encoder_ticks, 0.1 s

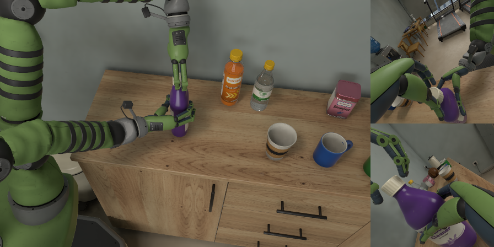R joints -80 67 -17 90 50 -40 56, 441 507 126, 27 93 -26, 96 -27 0, 63, tips 15 3 148, 23 80 145, 6 82 146. L joints 14 4 -22 90 21 86 -112, 444 505 250, 1 0 -100, -31 95 0, 60, tips 15 -3 145, 23 -79 144, 6 -79 144. Torso joints 346. Camera 568 -173 966, -9 58 -81, 99 15 0
1143,2816,1860,3077,2615,1589,2684,63,15,3,148,23,80,145,6,82,146,2211,2092,1803,3075,2282,3025,777,60,15,-3,145,23,-79,144,6,-79,144,346

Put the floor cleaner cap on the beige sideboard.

1144,2816,1860,3076,2614,1591,2686,48,19,44,148,20,44,134,6,64,141,2215,2179,1831,2977,2202,3214,527,61,15,-2,145,23,-79,144,6,-78,144,346
